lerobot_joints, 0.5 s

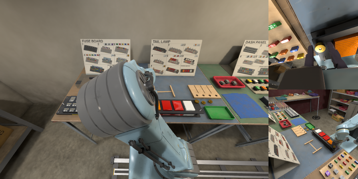R joints -88 31 -82 132 25 60 -31, 366 136 74, 0 0 -100, -13 -99 0, 35. Torso joints 430. Base. Camera 18 186 575, 66 1 -76, 2 -100 0
{"j1.pos": -87.8, "j2.pos": 31.0, "j3.pos": -82.2, "j4.pos": 132.3, "j5.pos": 25.1, "j6.pos": 60.0, "j7.pos": -30.6, "grip.pos": 49, "t1.pos": 430.4, "forward.pos": 0.0, "left.pos": 0.0, "turn_left.pos": 0.0}

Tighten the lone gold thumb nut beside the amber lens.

{"j1.pos": -82.3, "j2.pos": 15.9, "j3.pos": -66.9, "j4.pos": 135.2, "j5.pos": 10.5, "j6.pos": 47.4, "j7.pos": -68.9, "grip.pos": 49, "t1.pos": 430.8, "forward.pos": 0.0, "left.pos": -0.2, "turn_left.pos": 0.0}
